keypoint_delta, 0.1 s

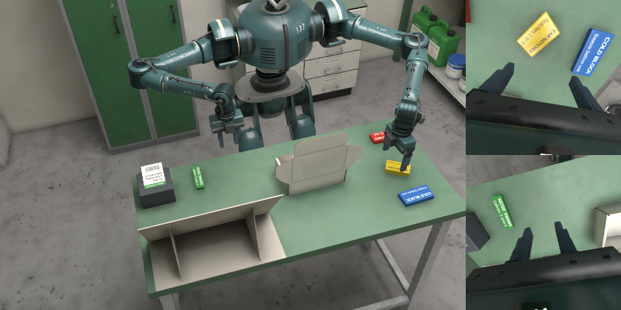R -86 1139 1219, 1 100 -1, 96 0 27, 40. L 488 1194 1160, -1 100 0, 31 1 -95, 99. Base. Camera 2122, -4 70 71, 100 6 0

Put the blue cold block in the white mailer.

R500500499500500501500500501 L500501500500499500500499500 B537513499
